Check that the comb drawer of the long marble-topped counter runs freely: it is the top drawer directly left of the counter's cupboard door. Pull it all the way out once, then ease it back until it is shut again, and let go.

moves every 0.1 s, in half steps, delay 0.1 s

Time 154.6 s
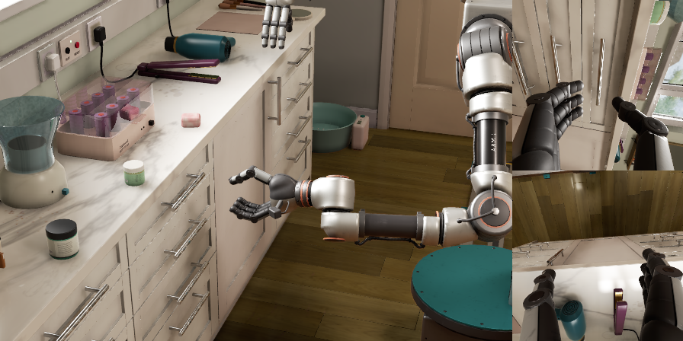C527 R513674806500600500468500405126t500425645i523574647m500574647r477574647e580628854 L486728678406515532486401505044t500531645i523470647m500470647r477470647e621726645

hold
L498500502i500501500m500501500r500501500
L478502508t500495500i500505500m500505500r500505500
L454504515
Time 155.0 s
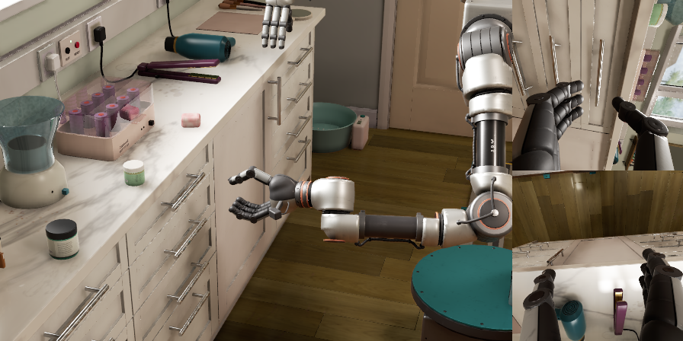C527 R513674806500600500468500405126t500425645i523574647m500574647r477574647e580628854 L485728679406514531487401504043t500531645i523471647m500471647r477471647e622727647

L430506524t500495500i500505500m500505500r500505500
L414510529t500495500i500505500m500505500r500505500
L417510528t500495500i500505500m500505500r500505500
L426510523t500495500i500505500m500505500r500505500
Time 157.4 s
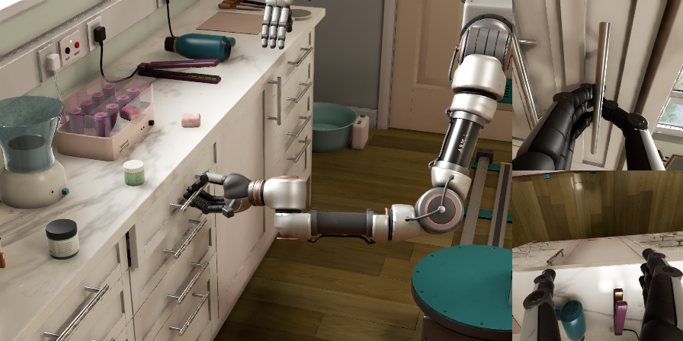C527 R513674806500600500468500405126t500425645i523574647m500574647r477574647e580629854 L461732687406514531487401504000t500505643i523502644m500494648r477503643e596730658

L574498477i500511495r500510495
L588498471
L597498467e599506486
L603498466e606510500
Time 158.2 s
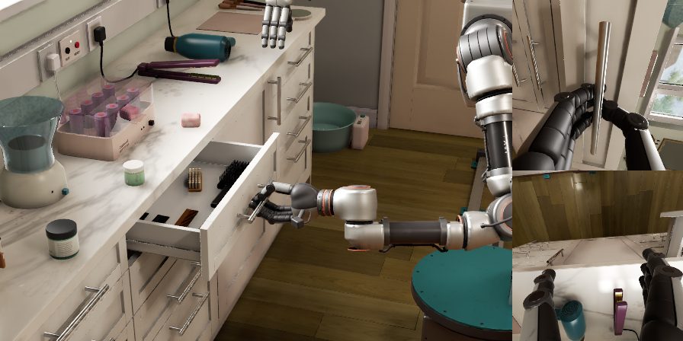C527 R513674806500600500468500405126t500425645i523574647m500574647r477574647e580629854 L500732674406514531486401505000t500504643i523503644m500493648r477503643e635730651

L599500467
L590498472
L579500474
L564500479
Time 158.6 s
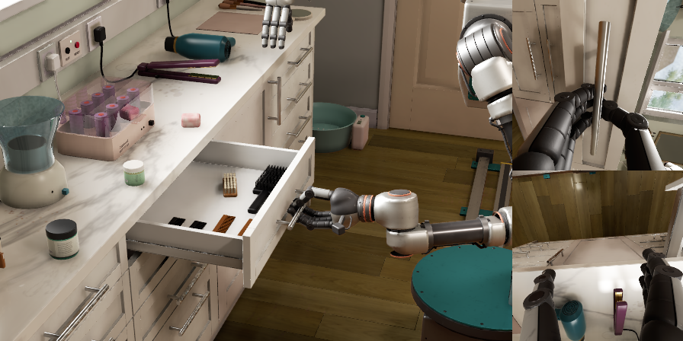C527 R513674806500600500468500405126t500425645i523574647m500574647r477574647e580629854 L521732667406514531487401505000t500503642i523503644m500493648r477503643e656729658

L550500484
L535500489t500475483
L526500491
L522500492r500509496
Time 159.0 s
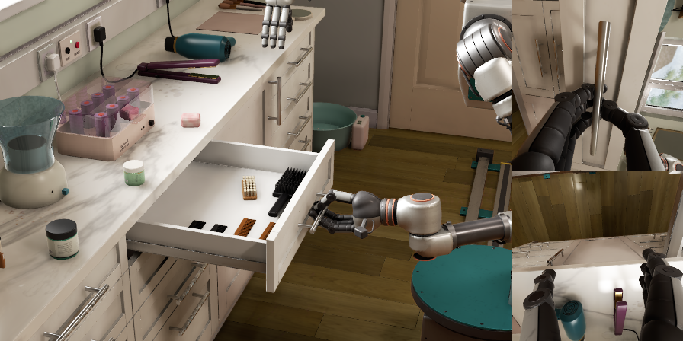C527 R513674806500600500468500405126t500425645i523574647m500574647r477574647e580629854 L531732663406514531487401504000t500503642i523504643m500493648r477504643e666728664

L522500494
L520500494
L522500492t500474482
L522500494i500511493r500511493
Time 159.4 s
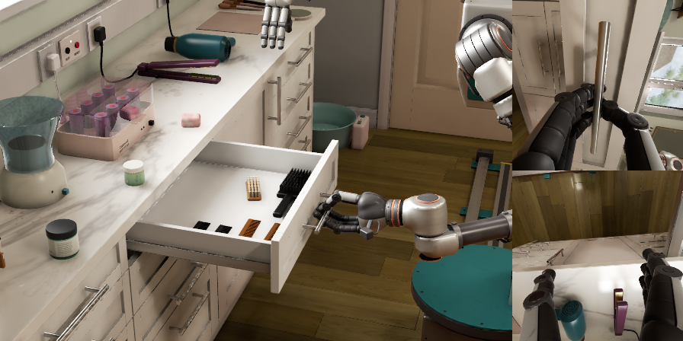C527 R513674806500600500468500405126t500425645i523574647m500574647r477574647e580629854 L533732663406514531487401504000t500504643i523503644m500493648r477503644e668727666

Lr500512493
hold
Li500512493
L520500494
L513500495
L507500497
L498500502
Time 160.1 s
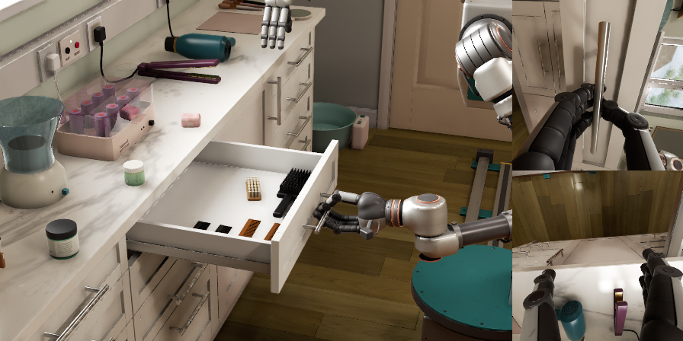C527 R513674806500600500468500405126t500425645i523574647m500574647r477574647e580629854 L533732663406514531487401505000t500504643i523503644m500493648r477503644e668727666

L489500504
L476500507i500510494
L463500513t500475483r500508495
L450498516i500504498r500503498
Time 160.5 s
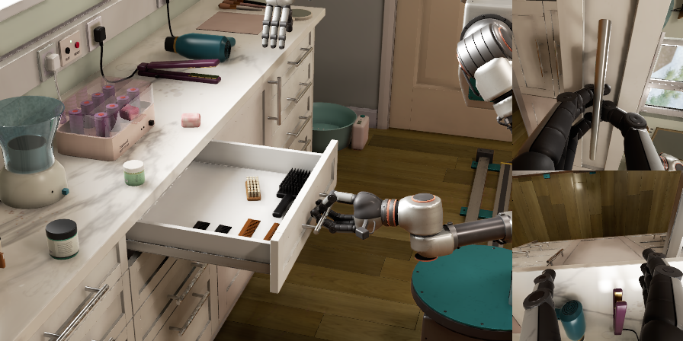C527 R513674806500600500468500405126t500425645i523574647m500574647r477574647e580629854 L530732664406514531487401504000t500500641i523509641m500491648r477509641e666728665

L439498520i500503499
L425498525r500503499
L414500529
L406500531
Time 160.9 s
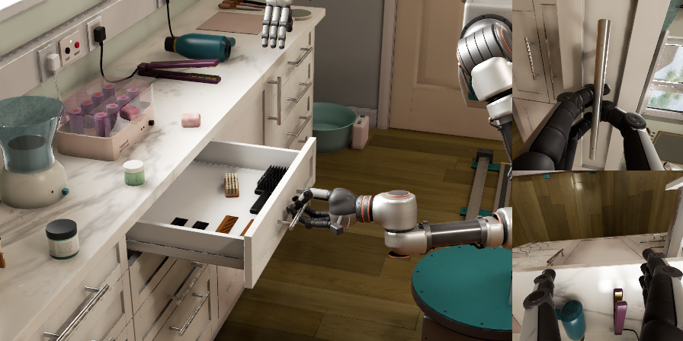C527 R513674806500600500468500405126t500425645i523574647m500574647r477574647e580629854 L515732669406513531487401504000t500499640i523508641m500490648r477508641e655730659

L403500533
L401500533
L403500533
L403500533
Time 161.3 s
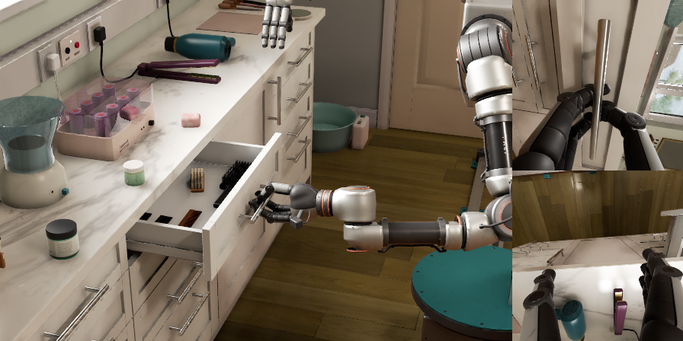C527 R513674806500600500468500405126t500425645i523574647m500574647r477574647e580628854 L494732676406513531487401504000t500499640i523508641m500490648r477508641e634731652

L403500533
L403500533
L408500532
L419500528t500478484m500526488
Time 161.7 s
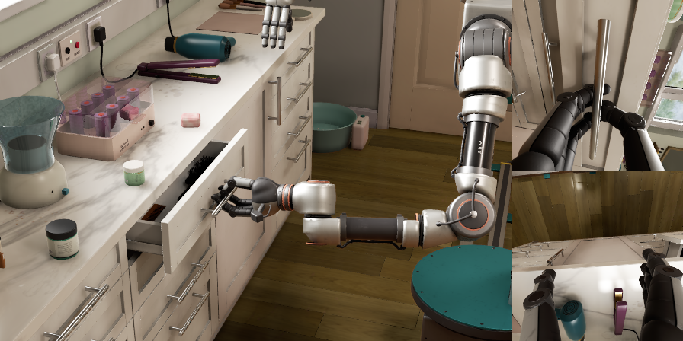C527 R513674806500600500468500405126t500425645i523574647m500574647r477574647e580628854 L473732683406513531487401504000t500499640i523508642m500490648r477508641e612730651

L430500524
L445500519
L456500515
L469500510i500505497
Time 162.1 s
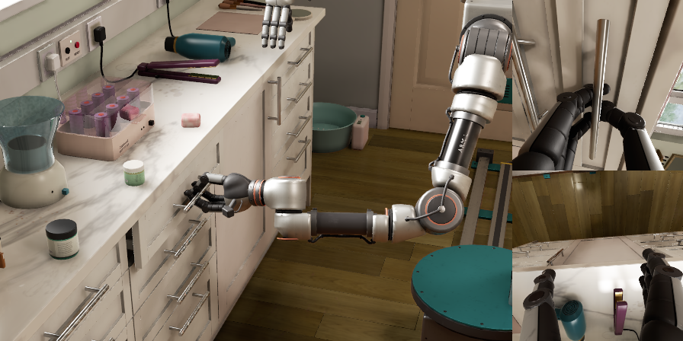C527 R513674806500600500468500405126t500425645i523574647m500574647r477574647e580628854 L458732688406514531487401504000t500498640i523508642m500490649r477508642e596730658

L478500508
L484500507
L485500505i500505498
L487500505
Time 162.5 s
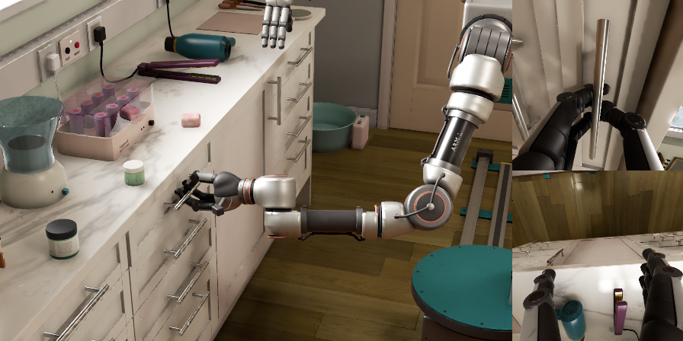C527 R513674806500600500468500405126t500425645i523574647m500574647r477574647e580629854 L453732689406514531487401504000t500498640i523508642m500490649r477508642e591729661

L487500503t500478483r500504498
L491500502
hold
hold
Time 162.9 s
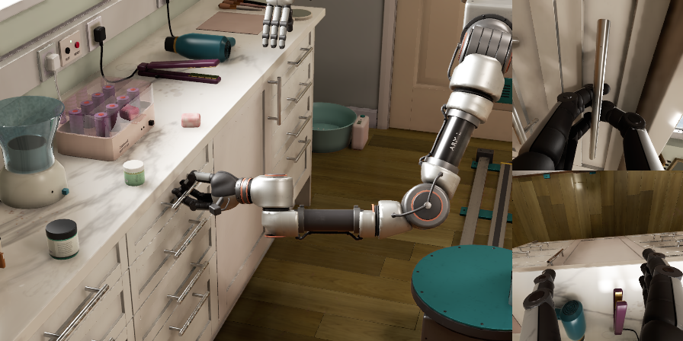C527 R514674806500600500468500405126t500425645i523574647m500574647r477574647e580629854 L452732690406514531487401504000t500498640i523508642m500490648r477508642e589729662

L498500500t500488493i500503499m500514495r500502499
L502500498t500500501i500501500m500501500r500501500
L507500497t500501500i500499500m500499500r500499500
L511500498t500501499i500499499m500499499r500498499
